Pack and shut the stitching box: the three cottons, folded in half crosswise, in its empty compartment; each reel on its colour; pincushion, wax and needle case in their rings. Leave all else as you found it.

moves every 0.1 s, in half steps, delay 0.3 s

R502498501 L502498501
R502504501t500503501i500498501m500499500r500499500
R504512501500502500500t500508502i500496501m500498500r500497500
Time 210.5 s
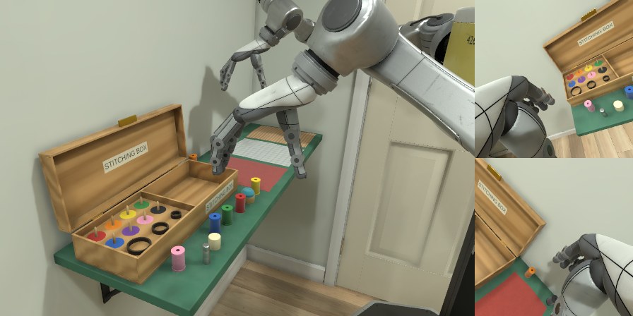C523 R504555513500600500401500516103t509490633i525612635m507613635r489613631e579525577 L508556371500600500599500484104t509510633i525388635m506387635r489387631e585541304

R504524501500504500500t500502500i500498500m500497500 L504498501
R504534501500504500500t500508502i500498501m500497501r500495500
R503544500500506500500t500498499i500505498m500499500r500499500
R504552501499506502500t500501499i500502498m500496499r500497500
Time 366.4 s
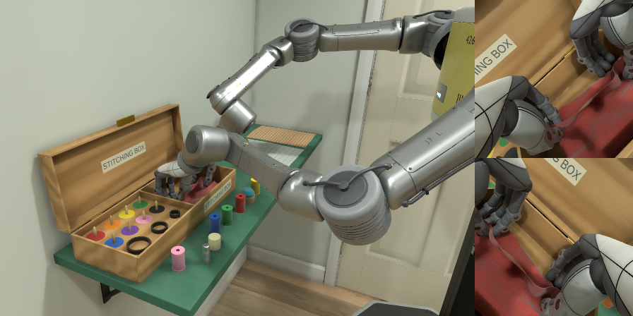C523 R472619480497600501402497521026t515529634i525572635m506571635r489572631e548520528 L460618448494600504581507441000t518452632i524437635m506441635r489442631e547571370

R504474498502500511500t500501500m500499500r500499500 Lt500490496
R502472494502498514500t500503500m501500500 Lt500490496
R498470489505498516500t501507499i500498500m500499500r500496500 Lt500490496
R495472484505498519500t500502500m500497500r500497500 Lt500490496
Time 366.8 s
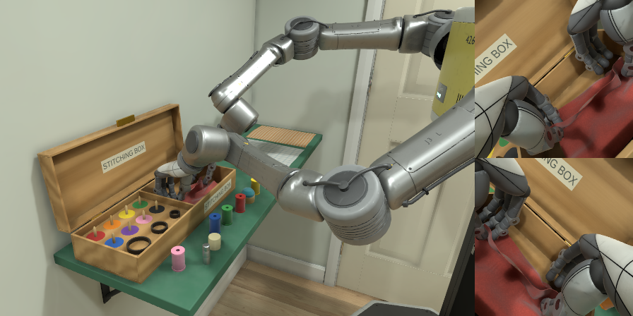C523 R471616480492600501403492521026t515529634i525572635m506571635r489572631e548517529 L460618448494600504581507441000t518452632i524437635m506441635r489442631e547571370

R491478478504498518500t500502500i500497500m500495500r500496500 Lt500490496
R492484481502496517500i500497500 Lt500490496
R493486482503496515500t500502500i500497500m500497500r500498500 Lt500490496
R496490489504498511500i500496500m500499500 Lt500490496
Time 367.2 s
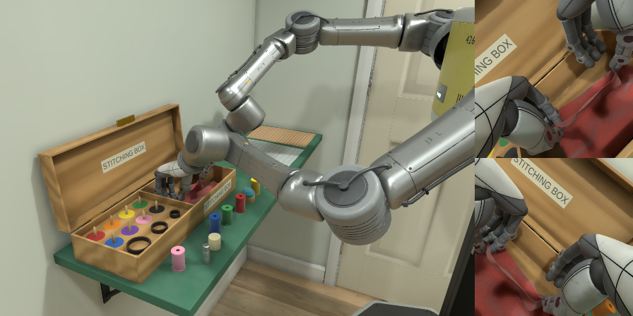C523 R470610477479598504404479519019t516534634i525570635m506569635r489569631e548515527 L460618448494600504581507441000t518452632i524437635m506441635r489442631e547571370

R498492493502500507500t500504499i500499500m500499500r500499500 Lt500490496
R500494497t500500501 Lt500490496
R501496498499500502500t500501500i499500500 Lt500490496
R503498500t500506498i499496499m500498499 Lt500490496
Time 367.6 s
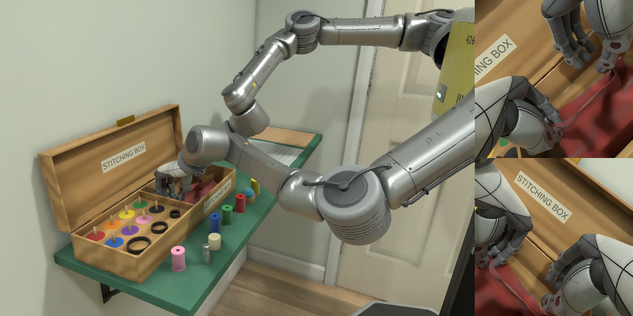C523 R468608474471595506406470517014t516535634i525566635m507565635r489566631e547515524 L460618448494600504581507441000t518452632i524437635m506441635r489442631e547571370

Rt500499500i500499500m500501500 Lt500490496
Rt500498501 Lt500490496
Ri501501501m500501501 Lt500490496
Lt500490496
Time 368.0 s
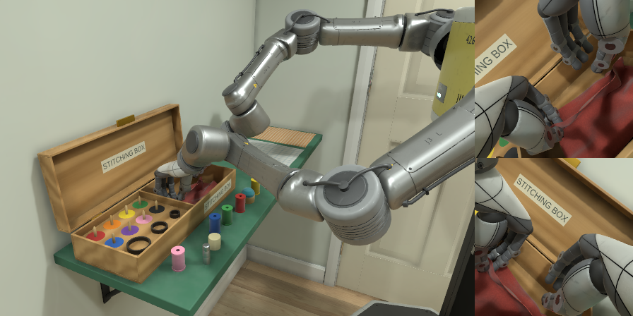C523 R467608473470595505406469517008t517539633i524564634m507564635r489566631e547515524 L460618448494600504581507441000t518452632i524437635m506441635r489442631e547571370

Lt500490496
Lt500490496
Lt500490496
Lt500490496
Lt500490496
Lt500490496
Lt500490496
Lt500490496
Lt500490496
R504500501500498497500t500499500i500501500m500501500r500501500 Lt500490496
R506502499499496494500m500500499r499500500 Lt500490496
R508502499499494492500t500497500i500503500m500503500r500503500 Lt500490496
R510504497498492489500t500499500i500501500m500501500r500501500 Lt500490496
R512506497498490486500t500497500i500503500m500503500r500503500 Lt500490496
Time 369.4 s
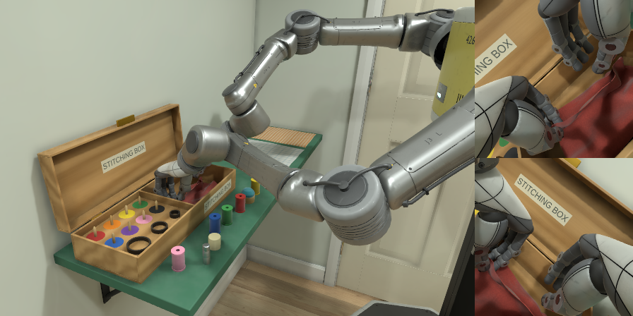C523 R468608473471596505406471516013t516536635i525565635m507566636r489566631e547514525 L460618448494600504581507441000t518452632i524437635m506441635r489442631e547571370

R514508495498488483500t500499500i500501500m500501500r500501500 Lt500490496
R514506495498488483500t499497500i500503500m500504500r500503500 Lt500490496
R512504494498492486500t500499500i499500500m500501500r500501500 Lt500490496
R508504496497494490500t499497500i500503500m500503500r500503500 Lt500490496
